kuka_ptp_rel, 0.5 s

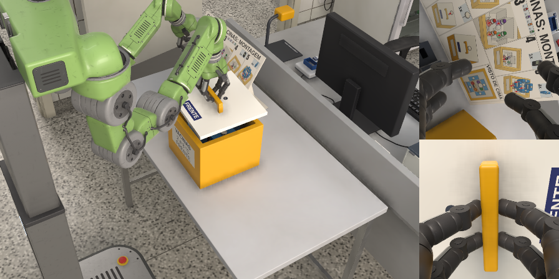R joints -28 7 66 45 62 -151 -86, 522 37 305, 7 2 -100, -100 6 -7, 9, tips 18 -11 146, 18 14 146, -18 14 146, -18 -12 146. L joints 13 -7 61 70 147 104 -65, 628 330 325, 59 14 -80, 78 -36 51, 62, tips 19 53 146, 18 -24 147, -18 -52 146, -18 24 146. Torso joints 799. Base. Camera -187 -1109 1355, 38 62 -68, 86 -51 1

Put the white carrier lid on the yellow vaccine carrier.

R: PTP_REL {A1 -0.39, A2 -0.25, A3 -2.56, A4 1.54, A5 -2.74, A6 3.27, A7 -3.25}
R: GRIP(0.0)
R: SET_index({index_x 0.0, index_y -1.5, index_z -1.6})
L: PTP_REL {A1 0.02, A2 -0.80, A3 1.65, A4 -1.43, A5 0.38, A6 -0.78, A7 0.36}
L: GRIP(61.9)
